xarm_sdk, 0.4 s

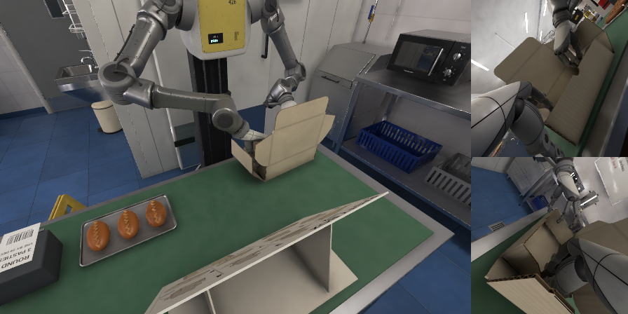R 618 -109 915, 35 0 -94, -3 100 -1, 0, tips 17 43 133, 25 57 135, 6 55 135, -11 52 130. L 540 112 924, 54 4 -84, -76 46 -46, 84, tips 10 2 134, 27 -74 137, 6 -122 134, -13 -121 129. Base. Camera 1112 -461 1420, -70 36 -62, 47 88 -2
right.set_servo_cartesian([618.3, -108.6, 914.9, -179.3, 20.4, -177.8])
right.set_gripper_position(0)
right.move_thumb(17.3, 42.5, 133.4)
right.move_index(24.9, 57.2, 135.4)
right.move_middle(6.2, 55.3, 135.3)
right.move_ring(-10.8, 52.2, 129.9)
left.set_servo_cartesian([540.4, 112.2, 923.9, -151.3, 16.2, -112.2])
left.set_gripper_position(689)
left.move_thumb(9.9, 2.4, 133.9)
left.move_index(27.0, -73.5, 136.8)
left.move_middle(5.8, -122.1, 134.3)
left.move_ring(-12.6, -121.4, 129.2)
base.move(0.0, 0.0, 0.0)

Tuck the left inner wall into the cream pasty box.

right.set_servo_cartesian([618.5, -108.4, 914.4, -179.2, 20.3, -177.8])
right.move_thumb(12.3, 66.8, 122.8)
right.move_index(21.8, 41.4, 128.1)
right.move_middle(6.0, 52.4, 134.1)
right.move_ring(-10.7, 48.8, 128.4)
left.set_servo_cartesian([546.3, 116.8, 923.6, -157.6, 11.3, -130.8])
left.set_gripper_position(680)
left.move_thumb(9.8, 2.4, 133.9)
left.move_index(26.4, -70.3, 136.3)
left.move_middle(6.4, -121.3, 134.8)
left.move_ring(-12.6, -121.5, 129.4)
base.move(0.0, 0.1, 0.0)
